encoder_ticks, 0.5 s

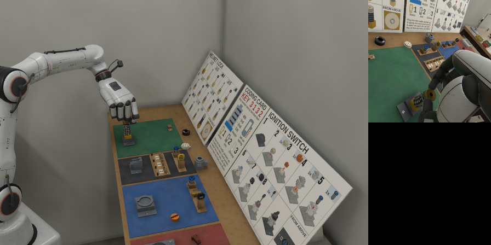R joints -16 18 84 -73 112 77, 609 11 88, 1 -3 -100, -7 -100 3, 11, tips 24 43 155, 25 88 157, 9 64 89, -14 61 80, -31 59 72. Torso joints 329. Base. Camera -207 -997 800, 66 57 -49, 64 -76 -1
1866,2249,3008,1215,3326,2922,11,24,43,155,25,88,157,9,64,89,-14,61,80,-31,59,72,329,0,0,2048

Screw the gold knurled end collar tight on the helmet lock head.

1889,2364,2845,1115,3612,2914,0,25,51,152,26,81,154,9,64,89,-14,61,79,-31,59,72,329,0,0,2048
